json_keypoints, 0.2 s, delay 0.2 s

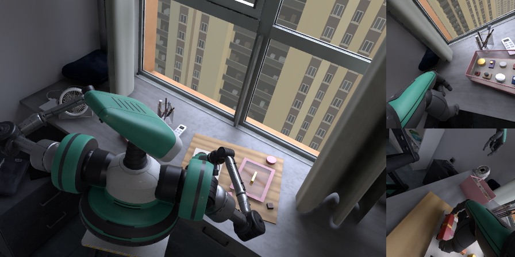R 391 -182 841, 4 4 -100, 11 99 4, 46, tips 15 4 124, 15 85 126, 6 45 65, -10 42 57, -22 41 52. L 453 282 1030, 0 -1 -100, -99 -17 0, 23, tips 15 -21 124, 15 -73 126, 7 -44 74, -10 -40 66, -22 -39 60. Base. Camera -625 -201 2046, 74 5 -67, 18 -98 13
{"right": {"points": [386.2, -186.9, 960.7, 387.2, -214.6, 839.4, 394.5, -149.3, 842.4], "thumb": [15.2, 3.9, 124.4], "index": [15.0, 84.7, 125.5], "middle": [6.0, 44.7, 64.6], "ring": [-10.3, 41.9, 57.4], "little": [-21.7, 41.2, 52.2]}, "left": {"points": [452.8, 282.7, 1149.7, 431.6, 278.2, 1029.7, 473.9, 285.4, 1029.6], "thumb": [14.9, -20.7, 124.2], "index": [14.8, -73.3, 125.7], "middle": [6.5, -43.9, 73.7], "ring": [-10.1, -40.3, 66.0], "little": [-21.5, -39.2, 59.6]}, "base": [0.0, 0.0, 0.000]}

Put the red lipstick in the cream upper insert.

{"right": {"points": [384.8, -181.4, 959.0, 389.9, -206.3, 839.1, 395.3, -155.9, 839.5], "thumb": [15.7, 10.8, 124.7], "index": [15.9, 77.0, 125.4], "middle": [6.0, 44.8, 64.6], "ring": [-10.5, 42.1, 57.3], "little": [-21.1, 40.4, 52.9]}, "left": {"points": [452.9, 282.8, 1149.6, 431.4, 278.2, 1029.6, 474.3, 285.5, 1029.5], "thumb": [15.1, -20.9, 124.2], "index": [14.7, -72.9, 125.7], "middle": [6.5, -44.0, 74.0], "ring": [-10.1, -40.5, 65.4], "little": [-20.7, -39.3, 59.6]}, "base": [0.1, 0.1, 0.000]}
